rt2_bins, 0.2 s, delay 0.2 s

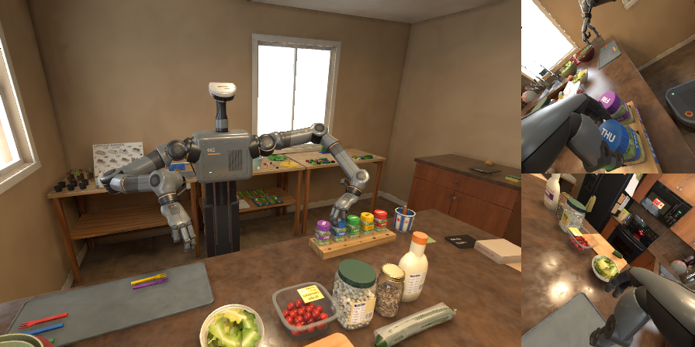R 520 -217 204, 1 1 -100, 94 35 1, 70, tips 17 3 124, 27 90 125, 6 90 125, -13 40 67. L 434 466 128, 1 -2 -100, -35 94 -2, 49, tips 17 -11 124, 26 -77 124, 6 -77 125, -13 -42 56. Base. Camera 1308 -195 701, -90 29 -32, 30 95 1

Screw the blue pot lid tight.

0 128 128 128 128 128 128 68 128 128 128 128 128 128 128 128 128 128 128 128 128 128 128 130 128 46 163 128 128 128 128 128 128 128 128 128 128 128 128 128 128 128
